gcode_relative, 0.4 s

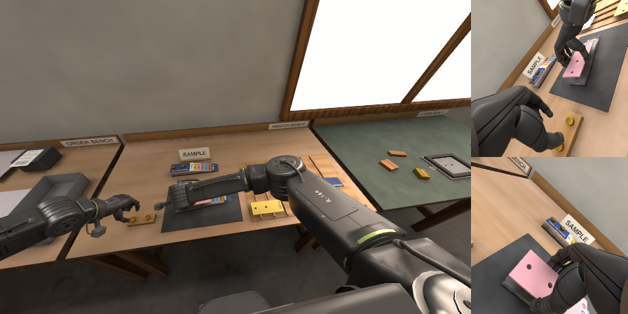R 495 127 49, -1 6 -100, 100 9 -1, 52, tips 13 6 104, 17 71 105, 3 71 105, -11 71 103, -23 67 92. L 442 299 95, 0 -1 -100, -86 50 0, 17, tips 13 -19 104, 13 -60 105, 5 -37 63, -8 -34 56, -18 -33 51. Base. Camera 134 -12 624, 70 -13 -71, -17 -98 0

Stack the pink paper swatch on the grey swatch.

T1 G91 G1 X0.8 Y-0.5 Z-2.9 A-2.1 B-0.1 C0.0 S37.3
